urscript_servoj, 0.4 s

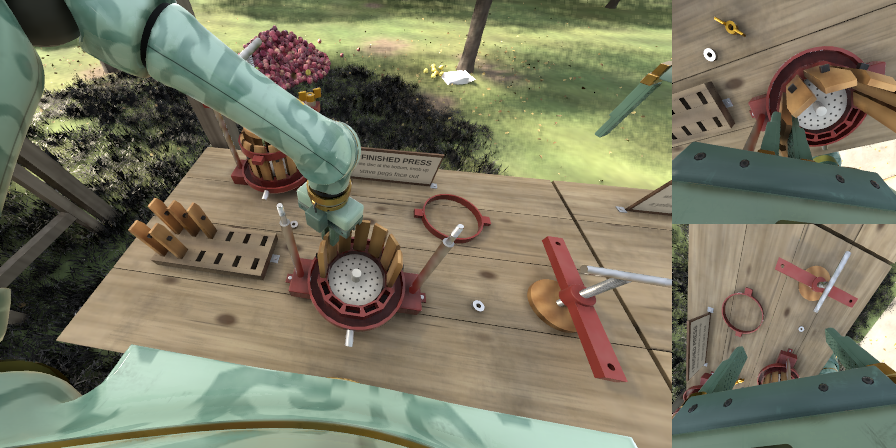R joints 133 60 -112 91 -116 125 -139, 471 -384 1172, 0 0 -100, -83 -56 0, 110. L joints 123 14 -128 114 122 -63 73, 391 62 969, 0 1 -100, -50 -87 -1, 11. Torso joints 342. Base. Head 9 54. Camera 137 11 1369, 58 9 -81, 15 -99 0
servoj([2.3280, 1.0493, -1.9471, 1.5942, -2.0198, 2.1827, -2.4210]) # right
rq_move(0) # right
servoj([2.1539, 0.2375, -2.2303, 1.9845, 2.1340, -1.0939, 1.2747]) # left
rq_move(229) # left
set_torso([0.342])
set_base([0.000, 0.000, 0.0000])
set_head([0.1518, 0.9413])

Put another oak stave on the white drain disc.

servoj([2.1566, 0.2337, -2.2332, 1.9885, 2.1222, -1.0889, 1.2845]) # left
rq_move(194) # left
set_base([0.000, 0.000, -0.0001])
set_head([0.1493, 0.9417])
